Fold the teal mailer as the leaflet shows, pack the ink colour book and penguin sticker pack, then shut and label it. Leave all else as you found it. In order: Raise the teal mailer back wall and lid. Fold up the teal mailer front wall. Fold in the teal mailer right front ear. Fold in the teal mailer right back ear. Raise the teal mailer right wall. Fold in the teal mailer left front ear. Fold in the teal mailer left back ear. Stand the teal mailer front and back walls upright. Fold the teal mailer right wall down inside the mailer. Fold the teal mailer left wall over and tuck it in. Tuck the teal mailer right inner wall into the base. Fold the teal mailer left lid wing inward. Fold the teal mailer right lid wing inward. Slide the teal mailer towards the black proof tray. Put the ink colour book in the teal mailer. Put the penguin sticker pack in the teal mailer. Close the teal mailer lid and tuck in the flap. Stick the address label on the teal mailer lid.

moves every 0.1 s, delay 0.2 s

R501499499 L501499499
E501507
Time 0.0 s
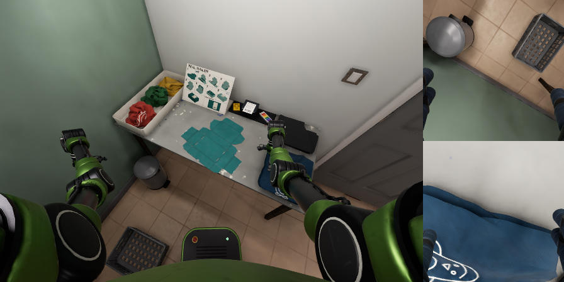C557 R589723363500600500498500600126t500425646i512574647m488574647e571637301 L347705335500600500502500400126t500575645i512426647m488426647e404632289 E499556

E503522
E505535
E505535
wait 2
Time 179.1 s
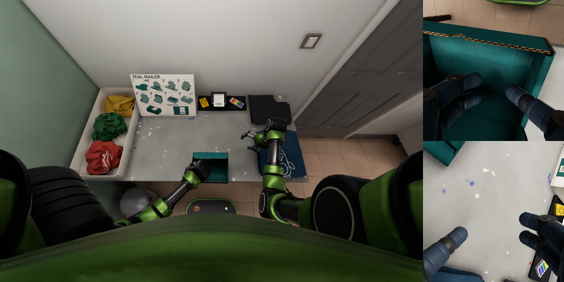C565 R556712348445580527446443562058t500462645i512537646m488537646e561654259 L485732306522596520402522503026t500522646i512479647m488479647e435653231 E500565

R534482542508454481500 L488514499
R534482542508454480500 L501521503501500501500
R533482542508454480500 L509526506501500499500
R533482542507453480500 L510528506500500498500
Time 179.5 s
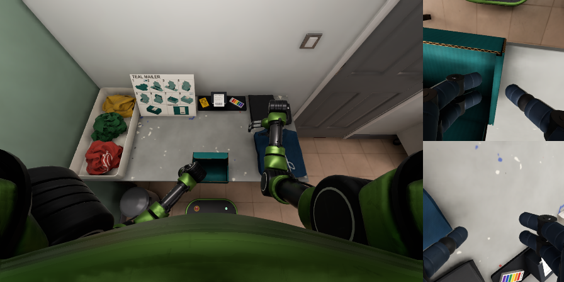C565 R569706362455589506412455516058t500462645i512537646m488537646e564650277 L475734305512597520401512502026t500522646i512479647m488479647e434653229 E500565

R532483542507454480500 L507523505
R532482541507454480500 L503509501
R531483539508456480500 L500497498
R529484536507459481500 L499492497
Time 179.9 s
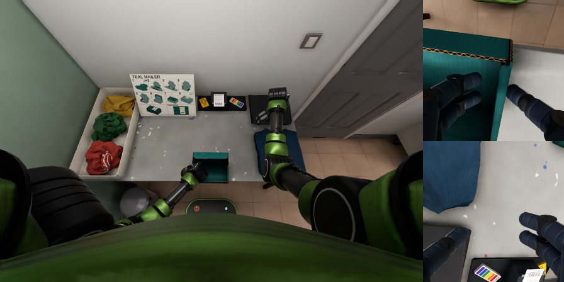C565 R581701377477597495410477463058t500462645i512537646m488537646e565645287 L478743307514597520401513502026t500522646i512479647m488479647e437654233 E500565

R524488529506466484500
R512494515504480492500
R502500502502493499500
R497503496
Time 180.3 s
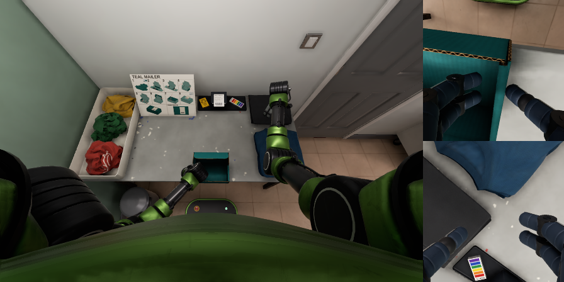C565 R592695390501600497436498423058t500462645i512537646m488537646e566642293 L478742306514597520401514502026t500522646i512479647m488479647e437654232 E500565

R497501496500502502500
hold
hold
hold
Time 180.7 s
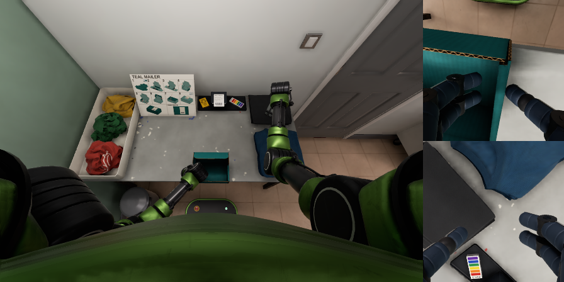C565 R593696391502600498441500419058t500462645i512537646m488537646e566642292 L478742306514597520401514502026t500522646i512479647m488479647e436654232 E500565

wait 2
R500499498 L499500499
L498500498
hold
R500499498
hold
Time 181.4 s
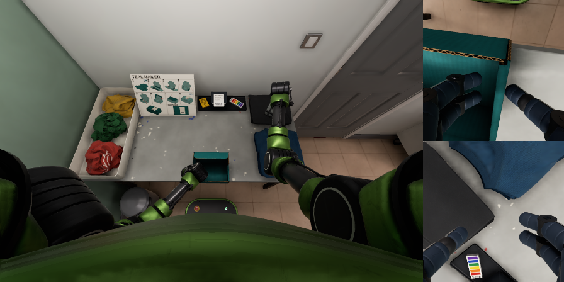C565 R592695390502600498441500420058t500462645i512537646m488537646e566642292 L477742306514597520401514502026t500522646i512479647m488479647e436654232 E500565

hold
L500501500t500499500i500501500m500502500
L497506503500501500500t500495500i500505500m500506500
L495512506500503500500
L495511505t500495500i500505500m500506500
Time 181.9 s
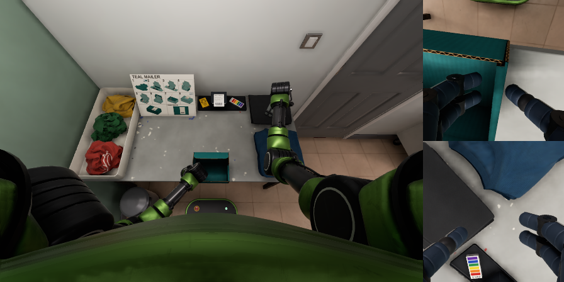C565 R593695390502600498441500420058t500462645i512537646m488537646e566642292 L477742306514597520401514502025t500522646i512479647m488480647e436653232 E500565

Lt500495500i500505500m500506500
L500501499501500500500t500495500i500505500m500506500
L501499498t500495500i500505500m500506500
Lt500495500i500505500m500506500
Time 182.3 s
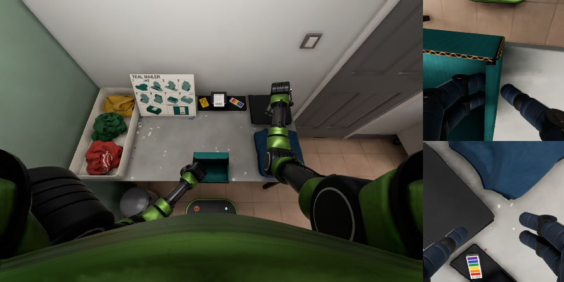C565 R593695390502600498441500420058t500462645i512537646m488537646e566642292 L476745308514597520401514505014t500516646i512484647m488486647e438654233 E500565

Lt500500499i500505500m500501499
Li500502500
Lt500493497i500503498m500507497
Lt500487496i500506497m500510497
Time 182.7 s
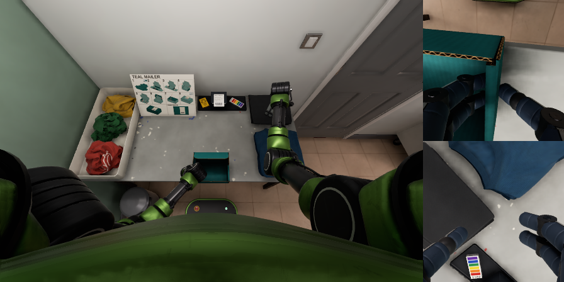C565 R593695390502600498441500420058t500462645i512537646m488537646e566642292 L476745308514597521401514505007t500514646i512489647m488490648e437654233 E500565

Lt500484494i500509496m500512496
Lm500512495
L500499498t500487494
L501499492500499500500
